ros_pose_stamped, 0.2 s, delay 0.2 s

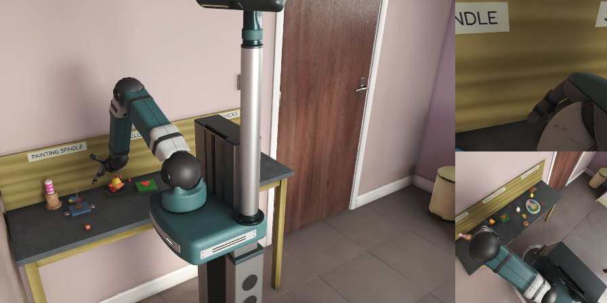R 167 -647 115, 53 -37 -76, -56 -83 2, 31, tips 15 15 125, 15 78 126, 6 43 74. Base. Camera 483 919 924, -49 -77 -42, -84 54 0
pose: {position: {x: 0.1667, y: -0.6468, z: 0.1154}, orientation: {x: 0.899, y: -0.271, z: 0.326, w: 0.107}}
gripper: {position: 0.0308}
thumb: {thumb_x: 0.0149, thumb_y: 0.0151, thumb_z: 0.1247}
index: {index_x: 0.0149, index_y: 0.0784, index_z: 0.1255}
middle: {middle_x: 0.0058, middle_y: 0.0434, middle_z: 0.0739}
base: {forward: 0.0000, left: 0.0000, turn_left: 0.000}

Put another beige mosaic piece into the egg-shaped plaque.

pose: {position: {x: 0.2072, y: -0.6681, z: 0.0562}, orientation: {x: 0.905, y: -0.251, z: 0.330, w: 0.092}}
gripper: {position: 0.0315}
thumb: {thumb_x: 0.0150, thumb_y: 0.0145, thumb_z: 0.1247}
index: {index_x: 0.0148, index_y: 0.0787, index_z: 0.1256}
middle: {middle_x: 0.0062, middle_y: 0.0434, middle_z: 0.0735}
base: {forward: 0.0002, left: 0.0000, turn_left: 0.000}
